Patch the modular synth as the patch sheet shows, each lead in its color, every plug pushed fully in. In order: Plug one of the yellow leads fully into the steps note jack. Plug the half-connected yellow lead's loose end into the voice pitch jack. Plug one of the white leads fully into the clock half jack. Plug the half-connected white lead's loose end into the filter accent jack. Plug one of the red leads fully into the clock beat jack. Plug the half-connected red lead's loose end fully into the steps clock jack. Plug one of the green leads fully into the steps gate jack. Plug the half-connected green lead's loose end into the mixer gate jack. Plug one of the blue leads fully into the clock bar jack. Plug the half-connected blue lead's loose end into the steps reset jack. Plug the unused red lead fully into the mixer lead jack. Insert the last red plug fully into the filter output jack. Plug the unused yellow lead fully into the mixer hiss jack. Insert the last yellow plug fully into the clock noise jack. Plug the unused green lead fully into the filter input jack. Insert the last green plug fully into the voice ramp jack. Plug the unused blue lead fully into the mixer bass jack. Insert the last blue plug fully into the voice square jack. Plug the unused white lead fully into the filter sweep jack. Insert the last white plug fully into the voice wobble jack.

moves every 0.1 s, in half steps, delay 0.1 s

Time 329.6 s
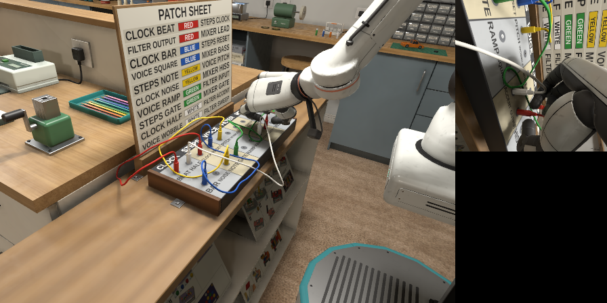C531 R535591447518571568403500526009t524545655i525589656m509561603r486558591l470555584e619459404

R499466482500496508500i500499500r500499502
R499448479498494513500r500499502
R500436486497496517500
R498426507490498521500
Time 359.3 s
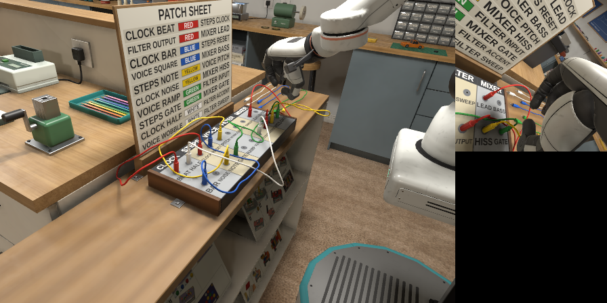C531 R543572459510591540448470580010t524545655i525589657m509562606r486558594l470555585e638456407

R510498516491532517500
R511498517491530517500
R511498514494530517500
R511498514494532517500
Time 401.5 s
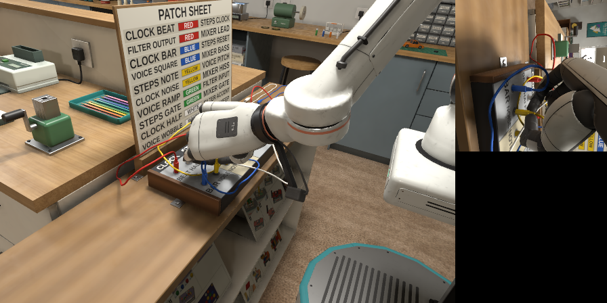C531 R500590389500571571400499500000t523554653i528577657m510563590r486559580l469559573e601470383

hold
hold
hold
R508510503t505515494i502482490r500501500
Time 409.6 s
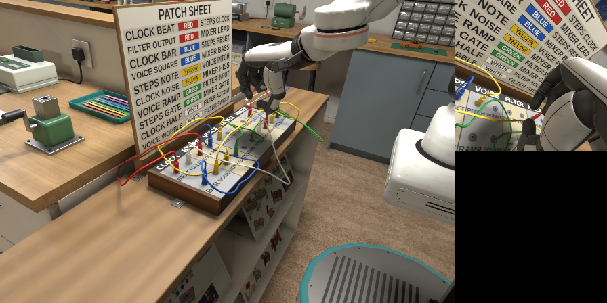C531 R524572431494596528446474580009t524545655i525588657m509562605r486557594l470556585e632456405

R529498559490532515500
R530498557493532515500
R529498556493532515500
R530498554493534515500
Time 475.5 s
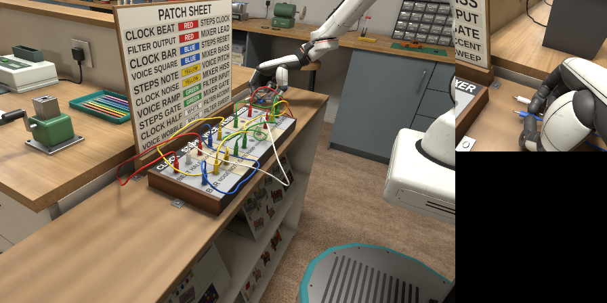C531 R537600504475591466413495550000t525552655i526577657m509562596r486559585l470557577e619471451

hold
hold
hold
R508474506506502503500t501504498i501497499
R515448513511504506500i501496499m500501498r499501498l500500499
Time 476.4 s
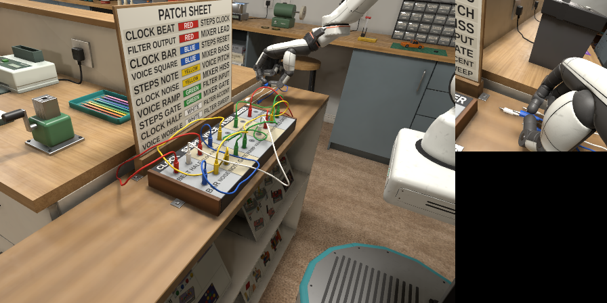C531 R541583510468593481416482551000t525552654i527577657m509563592r486559582l469559575e628462437

R503440486534496506500t501507497i501493497r500502498l500501498
R493464473534492504500t501508496i502493496m500500499r500501498
R488478464534492501500t501509496i501492496
R487484460534492498500t501508496i501493496
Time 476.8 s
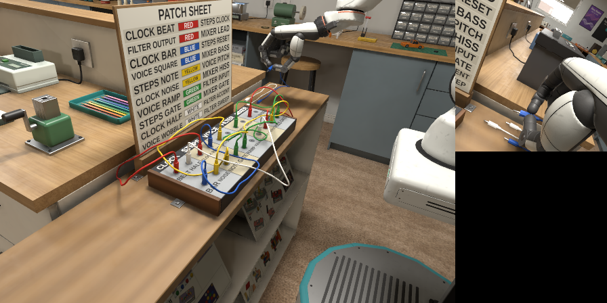C531 R541571508465593505416466542000t525552655i527577657m509564590r486561580l468560572e634458424

R484486460534490495500t500505498i500496498m500500499
R484484460533490494500t501504498i501497498
R484482460531490492500
R484480460531488492500m500500501
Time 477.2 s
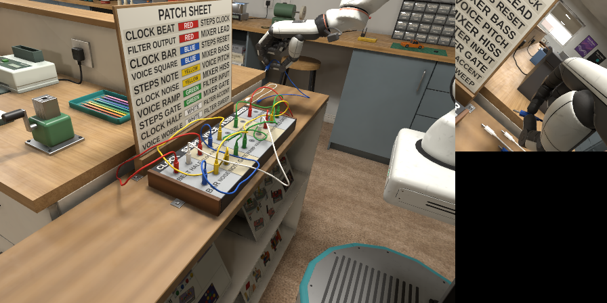C531 R538567500468591526412461526000t525552655i526577657m509564589r486561579l468560572e638456414

R484480460530488491500t500504498
R485482462530488491500r500500501
R484484463529488489500t500505498i500496498
R484486463527488488500t500504498l501499501
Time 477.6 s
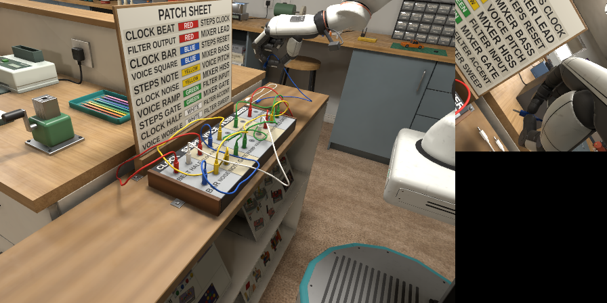C531 R535564494470586542408463512000t525552654i527577657m509564590r486561579l468560572e642455409

R484488463526486486500t500505498
R485494462523486483500t501504498
R484498463520486483500
R484502466519484485500
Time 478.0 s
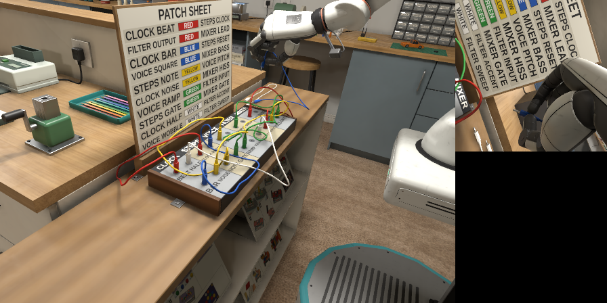C531 R532561487475579556404472496000t525552654i526577657m509564590r486561580l469559573e646455405

R485512470514486483500
R488526476509488483500t500504498i501497499
R490540484503492486500
R495548491499496487500
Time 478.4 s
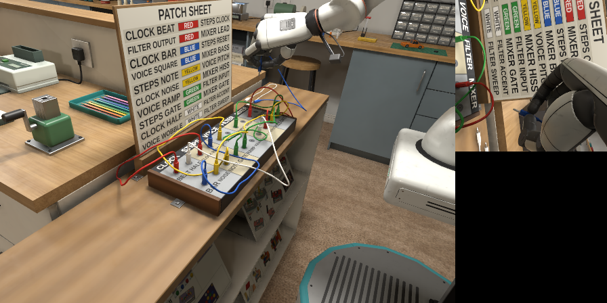C531 R529564480479575562402486484000t526552654i526577657m509564590r486561581l469559573e645455406

R497550497496498490500
R499550499495498491500t500505498i500496498
R500548500495500491500t500504498
R500548500495500491500
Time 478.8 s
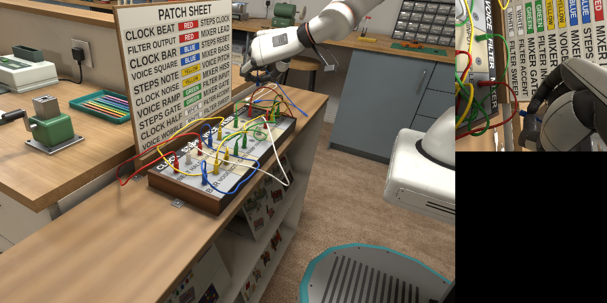C531 R528576479485579560402495482000t525552654i526577657m509564590r486561581l469559573e635456412

R499546501494500494500
R499540501494500494500
R500522500
Rt501505498
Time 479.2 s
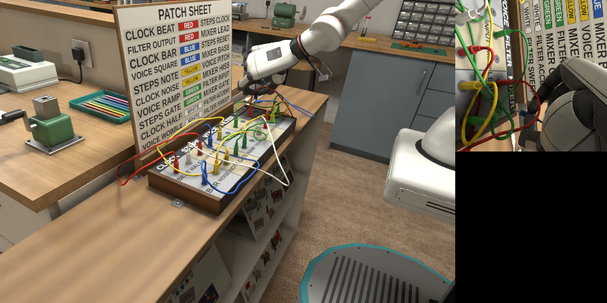C531 R528586480490582557402500482000t525552654i526577657m509564590r486561581l469559573e629457416

Rt501504498
hold
R501500499
R500502497506500500500t500504498
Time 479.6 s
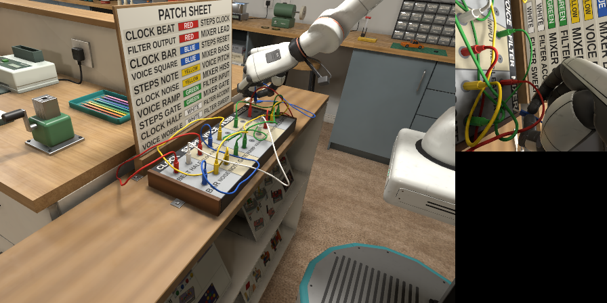C531 R528586479489581557402500482000t525552654i526577657m509564590r486561581l469559573e629457416

R501506499510500502500
R501508499513500502500
R501508499513500502500
R503510497511500503500t501505498
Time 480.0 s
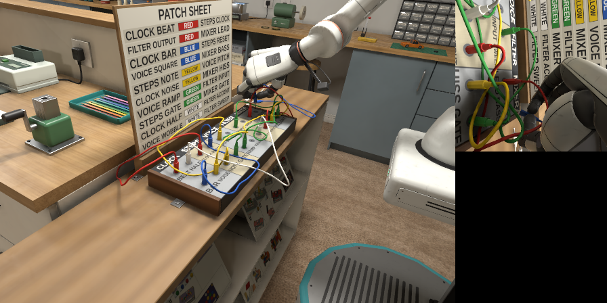C531 R528587479489578562402500482000t525552654i526577657m509564590r486561581l469559573e628457416

R501510499510500502500
R501510499t500506498i501494497r499501499l500501499
R503510500503500500500t500507497i502493496
R503506500t499504498i501495497m500500499
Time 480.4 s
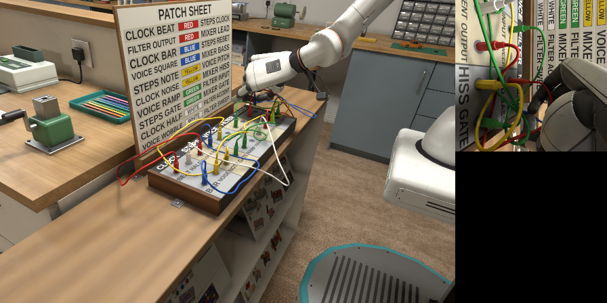C531 R528589479488573567402500482000t525552655i526577657m509564590r486561580l469559573e625458416

Ri501495498m499500500l501500500
R501502499t500505498i501494497
Rt500506498i501493497
Rt501508497i501492496
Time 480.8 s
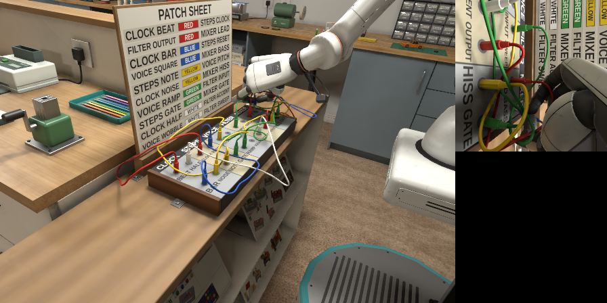C531 R528590479488573567402500482000t524553655i526577657m509564589r485561580l469560572e624458417

R503500497t501509496i501491495m501500500
R503500494t501510496i502490495
R503500494
R503500494r500500499
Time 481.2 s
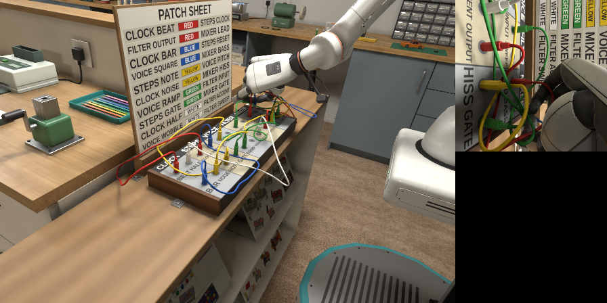C531 R528590479488573567402500482000t524553655i526577657m509564589r485561580l469560572e624458417

R503502494
R501504496
R501504496
R501504496
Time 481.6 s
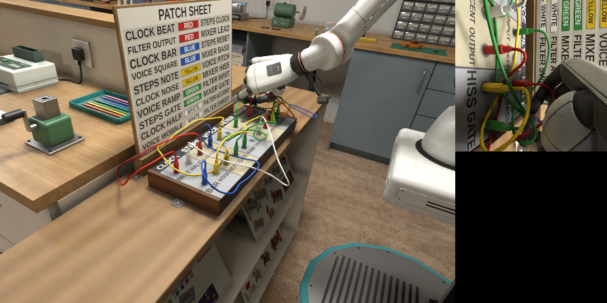C531 R528590478488573567402500482000t524553655i526577658m510564589r485561579l469560572e625458416

R502500493497500500500t501507497i501492496m500500499
R502500490493500498500t502508496i502491495
R503500489490500498500t502509496i502490495
R504502487490500498500t502510495i502489494
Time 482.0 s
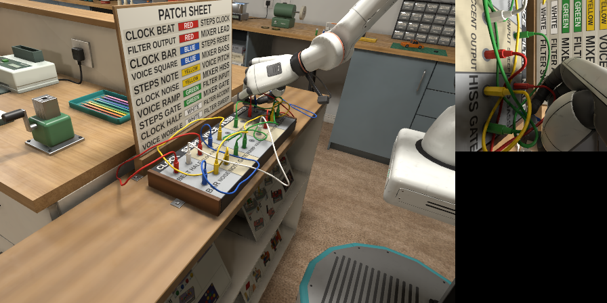C531 R528591476488575566402500482000t523553655i526577658m510564589r485561579l469560572e625458416

R505504485490500498500
R503506486490500498500
R503504492
hold
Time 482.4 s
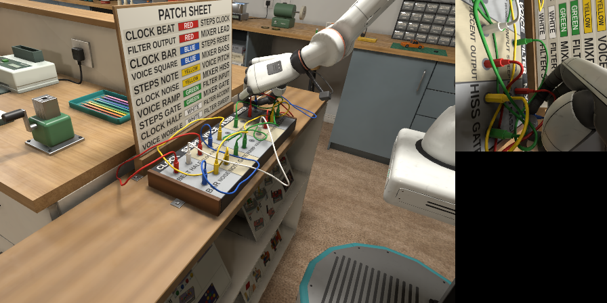C531 R528591473489579560402500482000t522553655i526577658m510564588r485561579l469560572e627458415

hold
hold
R507504499t504515493i504484491m500500501r500500501
R510506499t504518491i504481488
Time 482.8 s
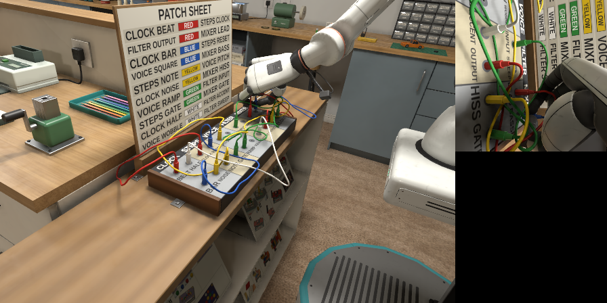C531 R528591473489579560402500482000t522553655i526577658m510564588r486561579l469560572e627457415

R510510499t504518490r500500499
R509514497t504517491r500500499
R506512500i501479487
R504512502
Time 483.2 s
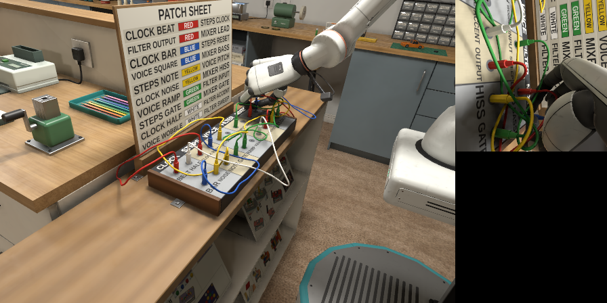C531 R529592473489579560402500482000t521554655i527578659m510564589r486561580l469559572e626458416

R504514502
R504514502
R506516500
R506518500
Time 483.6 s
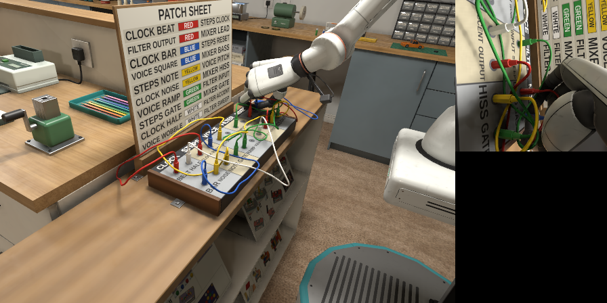C531 R529593473489579560402499482000t522554655i526578659m510564589r486561580l469559572e625458416

hold
hold
hold
hold
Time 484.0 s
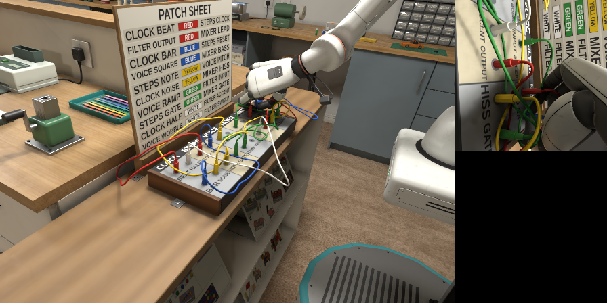C531 R529594473489579560402499482000t522554655i526578659m510564589r486561580l469559572e624458417

hold
hold
hold
R506506500t505519490
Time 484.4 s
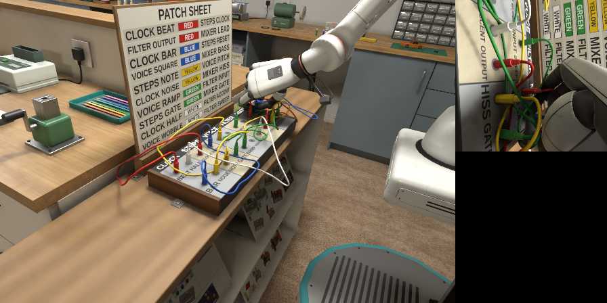C531 R529594473489579560402499482000t522554655i526578659m510564589r486561580l469559572e624458417

R506500500t504514493i503485490m500500502r500499502l501499502
Rt503503497i501497495m499500506r500499505l501498505
Rt502494499i499508497m499500509r500499508l501498507
Rt502492500i499510498m499499513r500497511l501497509
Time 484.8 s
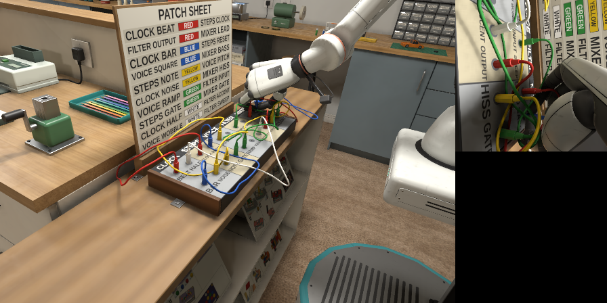C531 R529594473489580559402500482000t523554654i526579657m509563593r486560583l469558575e625458416

Rt501490502i499510500m500499512
Rt500495501i499504501m500498509l500499505
Rt500499500m500500506r500500503
Ri500499500
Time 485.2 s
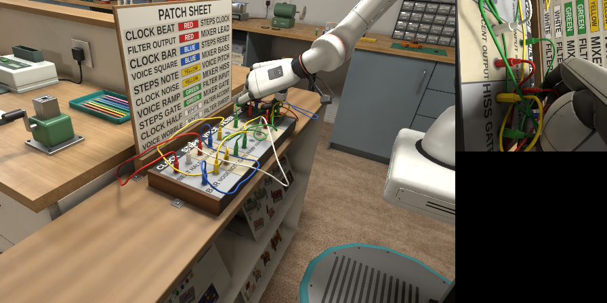C531 R530595473489580559402500482009t524545655i525589657m509561607r486557593l469555584e625458416

Rr500500501
Rl501500500
R500500503
Rm500501500
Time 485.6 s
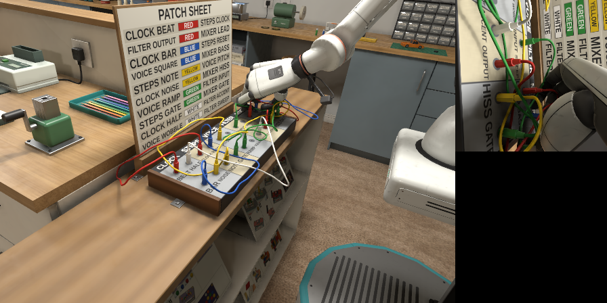C531 R530594473489580560402500482008t524546655i525588657m509562608r486557594l470556584e625458416

hold
Rm500501499
Rm500501499
R501494501m500500498
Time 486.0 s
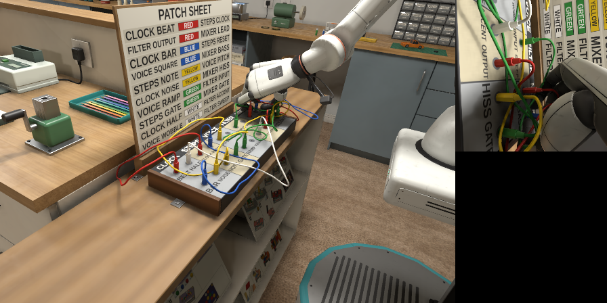C531 R529595473489580560402500482009t524546655i525588657m509562607r486557594l470556584e625458417

R499484504
R496476507
R497476508
R498482507
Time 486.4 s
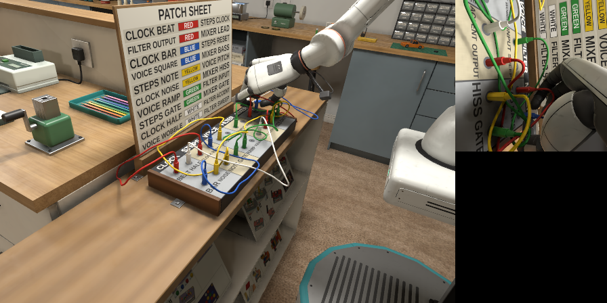C531 R529590474489580560402500482008t524546655i525588657m509562606r486557594l470556584e627457415

hold
hold
hold
Rt500505500i500495500
hold
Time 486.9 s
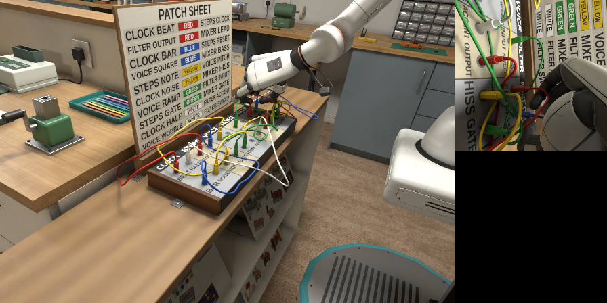C531 R528590475489580560402500482008t524546655i525588657m509562606r486557594l470556584e628457415

Ri500495500
Rt500503500i501495500
Ri501495500
Rt500503500i501495500
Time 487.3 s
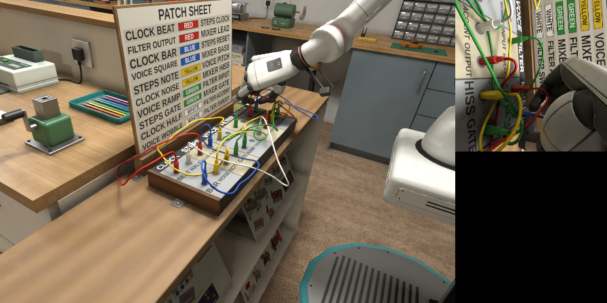C531 R528590475489580560402500482000t524551655i526582657m509562606r486557594l470556584e628457415

Rt500498500i500495500
Rt500502499i500497498
Rt501509495i501491494m500500496r500500496l500500497
Rt502517492i503487491m500499495l501500496
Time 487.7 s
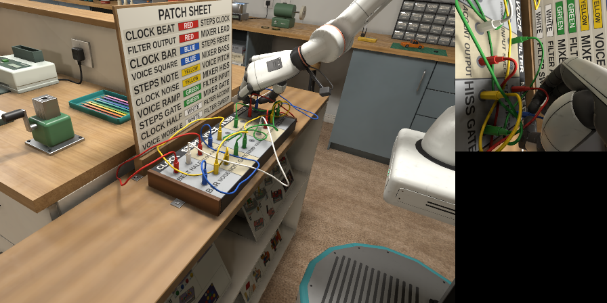C531 R528590475489580560402500482000t524552654i526578656m509562605r486557593l470556584e628457415

Rt503517491i503486491r500500496
Rt503516493i503486493m500500495r500500496l501501496
Rt503516492i503485492m500500495r500500496
Rr500500496l501501497
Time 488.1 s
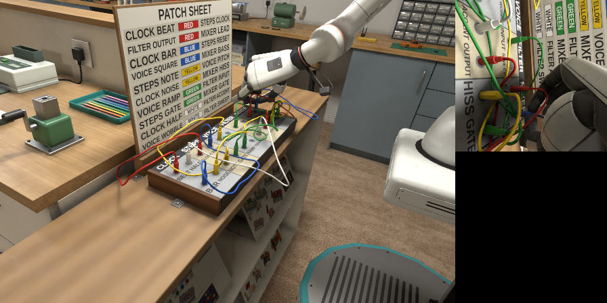C531 R528589475489580560402500482000t524553654i528577656m509562599r486557588l470556579e628457415

Rt502517491i500483490m500500496r500501496l500501497
Rm500500496r500501496l500501497
hold
R506502500m500501496r499501496l500501497
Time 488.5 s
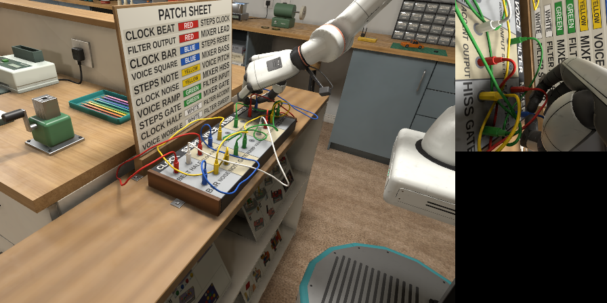C531 R528589475489580559402500482000t523553654i529577656m509562594r486558584l470558575e628457415

R507504502
R507508502
R507510502m500502498r500502499l500501499
R506514503
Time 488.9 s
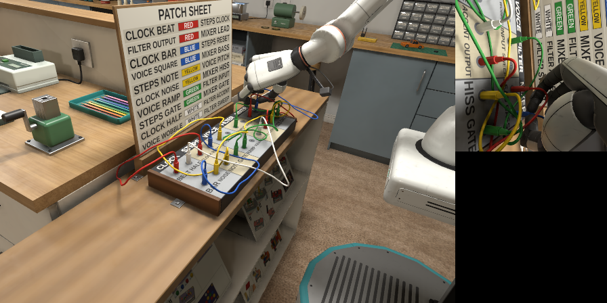C531 R528589475489579560402499482000t523554654i528577656m509563590r486558580l469559573e628457415

R506518503
R506520503r499502499
R506522503
R507522502
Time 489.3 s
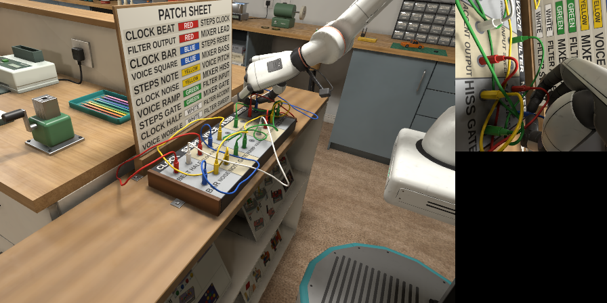C531 R528590475488579560402499482000t522553654i528577656m509564589r486561580l469560572e627457416

hold
hold
hold
hold
R508512503t505516492i501484492m500499501
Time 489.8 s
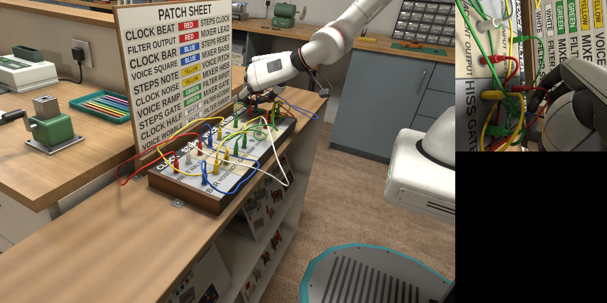C531 R528590475488579560402499482000t521553654i528577655m509564589r485561580l469560572e627458416

R508504503t504509496i500492496m500498506r500498503l501499502
R507504502t503498500i499503500m500500510r500497509l501498506
Rt502492501i498510501m500499513l501497511
Rt502491501i498511501m500499511r500499506l501497509
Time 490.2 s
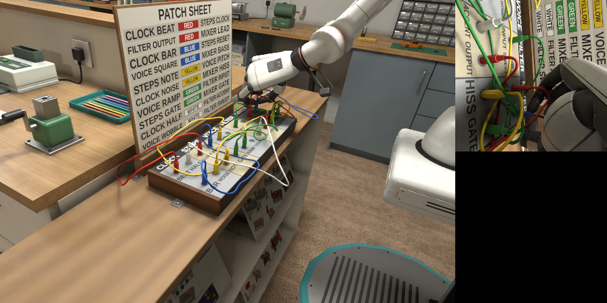C531 R529590475489580559402500482000t523553654i528579655m509563597r486558585l469558576e627457416

Ri498510501r500500503
Rt500498500i498503500r500500503
Ri499499500m499500502r500500503l500500501
Rr500500503
hold
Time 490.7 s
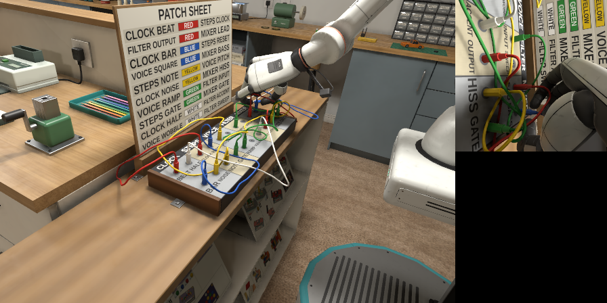C531 R529591475489580560402500482009t524545654i525589657m509561605r486558592l469555584e627457416

R499498499r500499502
R497496497m500501501
R497496497
hold
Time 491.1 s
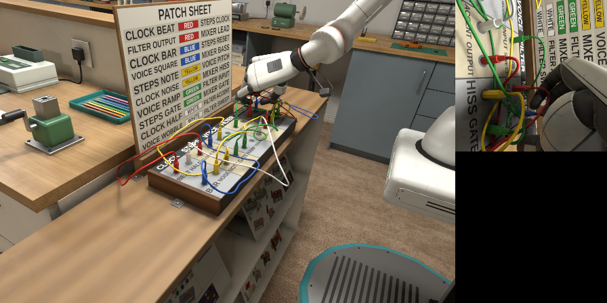C531 R528590475489580559402500482008t524545654i525588657m509562606r486557594l469555584e627457416

hold
R501498501
Rt500502500i500497500m500500499
Rt500505500i500495500
hold
Ri501495500
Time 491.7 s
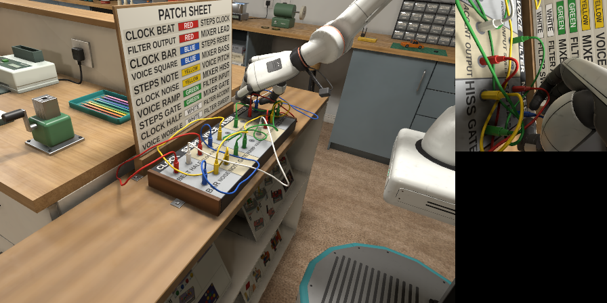C531 R528590475489580560402500482003t525549654i525585657m509561605r486557594l469555584e627457416

Rt500502500i501495500
Rt500502500i501495500
Rt500503500i500494500
Rt500498500i500494500
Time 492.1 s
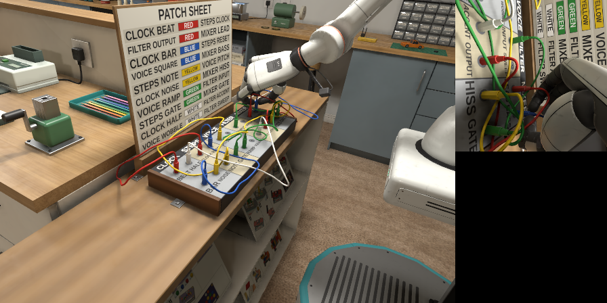C531 R528590475489580560402500482000t524551655i526580657m509561605r486557594l469555584e627457416

Rt500501499i500497498l501500500
Rt501508496i502493495m500500497r500501497l501500498
Rt502515493i503489492m500500495r500500496l501501496
Rt502516492i503487492r500500496l501501496
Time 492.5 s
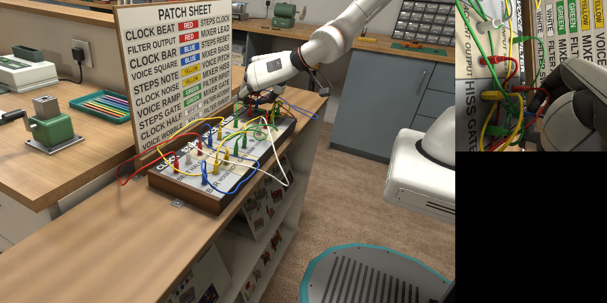C531 R528590475489580560402500482000t524552654i527577656m509562603r486557592l470556583e627457416

Rt502516493i502486492m500500495r500500496l501501496
Ri501485492m500500496r500500496l501501497
Rt503516493m500500496r500501496l501501497
Rt503517492i503484491m500500496r500501496l500501497
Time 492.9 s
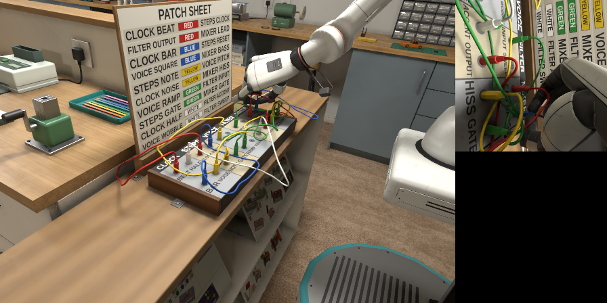C531 R528590475489580560402500482000t524553654i526576656m509562596r486557587l470557578e627457415

Rm500500496r500501496l500501497
Rm500500496r500501496l500501497
R503504500t503518491i501483490m500501496r500501496l500501497
R504508502
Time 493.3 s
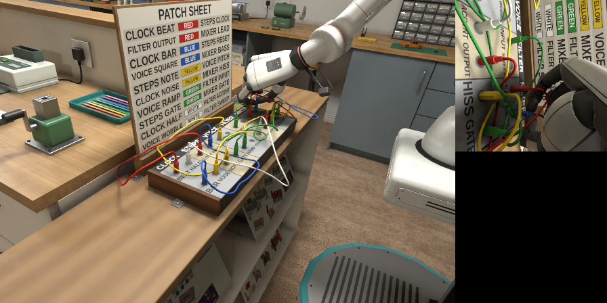C531 R528590475489580560402500482000t523553654i529577656m509562591r486558582l469559574e627457416

R506510503m500502498r499502498l500501498
R503514503
R503518503
R506522503r500502499
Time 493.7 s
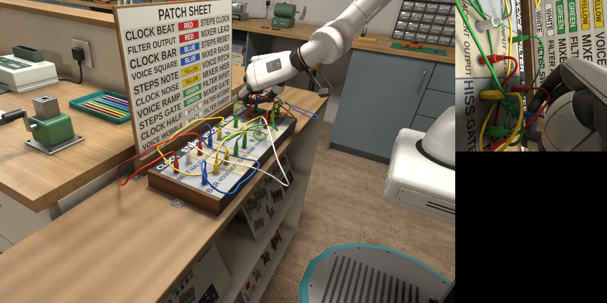C531 R528590475489579560402499482000t522554654i526576655m509564589r486560580l469560572e626458416

hold
hold
hold
R508520500
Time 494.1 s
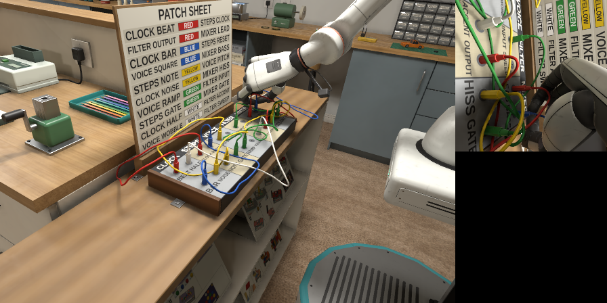C531 R528591476489580559402499482000t521554653i527576655m509564589r486561579l469560572e626458416

R510520499
hold
hold
R507508502t505517492i503484492
R508504500t504511495i502490495m500500503r500499502l501499502
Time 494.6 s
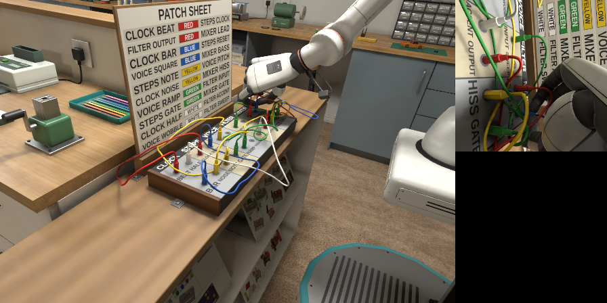C531 R528592475489580559402499482000t522554653i526576655m509564589r486561579l469560572e626458416

R507504502t503500499i500502499m500500506r500498506l502497507
R507504502t502493501i498510500m500498514r500495510l501497508
Rt502491501i498511501r500497511
Rt501491502i498510502
